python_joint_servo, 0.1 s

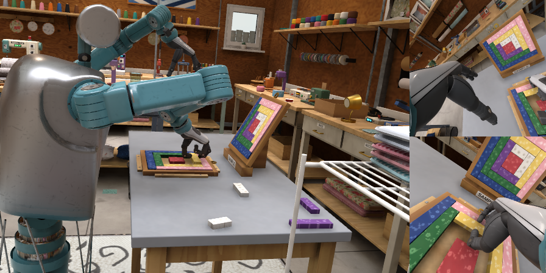R joints 120 16 -114 117 55 -76 132, 515 -18 22, 6 22 -97, 96 -30 0, 12, tips 17 28 107, 18 65 108, 7 45 63. L joints 138 33 -80 103 88 -98 70, 510 114 312, 0 0 -100, -100 0 0, 96, tips 15 12 123, 21 -106 124, 4 -106 125. Torso joints 176. Base. Camera -106 -1160 411, 48 85 -23, 87 -48 8
right.servo_j([2.092, 0.285, -1.990, 2.045, 0.958, -1.325, 2.300])
right.gripper.move(0.012)
right.move_thumb(0.017, 0.028, 0.107)
right.move_index(0.018, 0.065, 0.108)
right.move_middle(0.007, 0.045, 0.063)
left.servo_j([2.403, 0.569, -1.400, 1.803, 1.544, -1.713, 1.228])
left.gripper.move(0.096)
left.move_thumb(0.015, 0.012, 0.123)
left.move_index(0.021, -0.106, 0.124)
left.move_middle(0.004, -0.106, 0.125)
torso.move(0.176)
base.move(0.000, 0.000, 0.000)

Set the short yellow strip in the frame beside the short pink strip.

right.servo_j([2.094, 0.278, -2.010, 2.035, 0.950, -1.306, 2.307])
right.gripper.move(0.000)
right.move_thumb(0.017, 0.032, 0.104)
right.move_index(0.019, 0.059, 0.106)
left.servo_j([2.401, 0.569, -1.401, 1.803, 1.543, -1.712, 1.228])
